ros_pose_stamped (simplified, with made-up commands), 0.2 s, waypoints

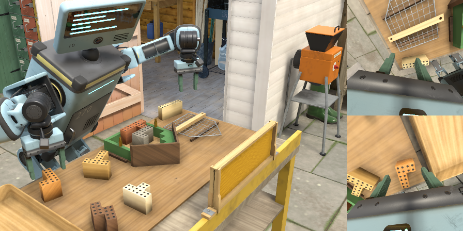R 297 -457 109, 0 0 -100, -46 -89 0, 83. L 451 232 161, 0 0 -100, -72 -69 0, 53. Base. Camera 1091 -1177 754, -41 81 -42, 90 45 -1
right_pose: {position: {x: 0.2975, y: -0.4566, z: 0.1086}, orientation: {x: 0.972, y: -0.236, z: 0.001, w: 0.002}}
right_gripper: {position: 0.0832}
left_pose: {position: {x: 0.4515, y: 0.2321, z: 0.1611}, orientation: {x: -0.919, y: 0.394, z: 0.000, w: 0.001}}
left_gripper: {position: 0.0534}
base: {forward: 0.0000, left: 0.0000, turn_left: 0.000}

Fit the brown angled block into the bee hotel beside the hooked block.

right_pose: {position: {x: 0.2980, y: -0.4575, z: 0.0986}, orientation: {x: 0.972, y: -0.236, z: 0.001, w: 0.002}}
left_pose: {position: {x: 0.4517, y: 0.2324, z: 0.1610}, orientation: {x: -0.919, y: 0.394, z: 0.000, w: 0.001}}
base: {forward: -0.0002, left: 0.0000, turn_left: 0.000}
